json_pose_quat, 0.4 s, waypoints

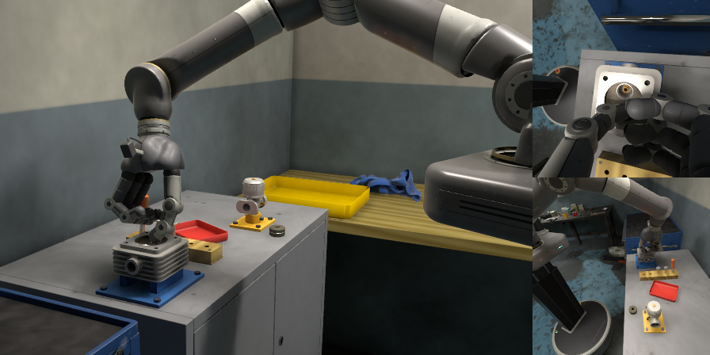R 574 358 99, -31 20 -93, 87 44 -20, 0, tips 0 0 175, 30 14 133, 0 15 133, -30 14 133. Camera -292 918 436, 70 -68 -22, -69 -72 2
{"arm": {"position": [0.574, 0.358, 0.099], "rotation": [0.190, -0.527, -0.828, -0.002], "gripper": 0.000, "thumb": [0.000, 0.000, 0.175], "index": [0.030, 0.014, 0.133], "middle": [0.000, 0.015, 0.133], "ring": [-0.030, 0.014, 0.133]}}

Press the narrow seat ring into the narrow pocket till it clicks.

{"arm": {"position": [0.577, 0.353, 0.084], "rotation": [0.186, -0.528, -0.829, 0.001], "thumb": [0.000, -0.001, 0.177], "index": [0.030, 0.014, 0.132]}}
